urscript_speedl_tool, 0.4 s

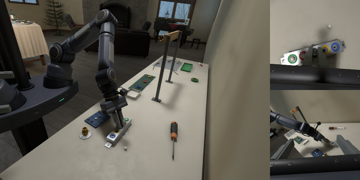R -326 214 325, 87 7 48, 43 36 -83, 110. L -25 448 474, 36 86 -37, -72 0 -70, 11. Camera 493, 5 49 87, 100 -9 0

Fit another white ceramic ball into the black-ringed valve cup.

speedl(in_tool([0.000, 0.000, 0.000, 0.00, 0.00, 0.00]), a=5) # right
rq_move(0) # right
speedl(in_tool([0.000, 0.000, 0.000, 0.00, 0.00, 0.00]), a=5) # left
rq_move(194) # left
